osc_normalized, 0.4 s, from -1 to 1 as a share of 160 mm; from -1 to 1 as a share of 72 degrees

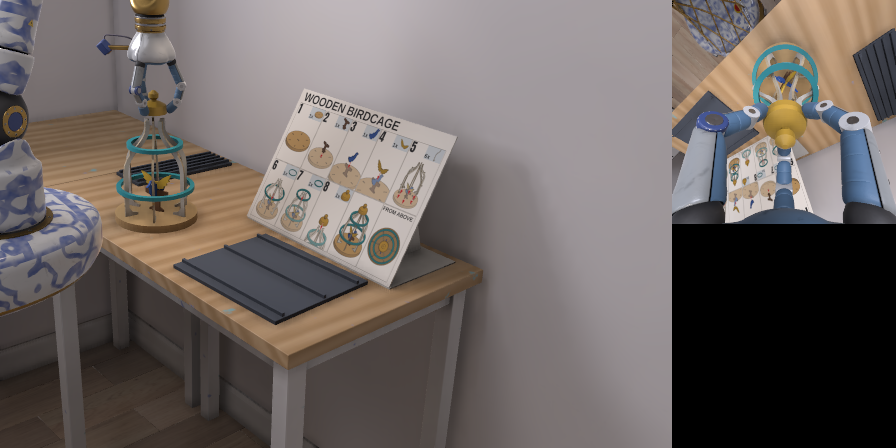R 443 222 1043, 0 -1 -100, 88 48 0, 45, tips 0 -29 146, 26 16 146, -28 16 146. Base. Camera -302 -1245 1478, 60 70 -38, 78 -63 6

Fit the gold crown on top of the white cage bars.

[-0.035, -0.002, -0.071, 0.007, -0.124, 0.000, 0.58, 0.000, 0.000, 0.000, 0.000, 0.000, 0.000, 0.000, 0.000, 0.000, 0.000, 0.000, 0.000]
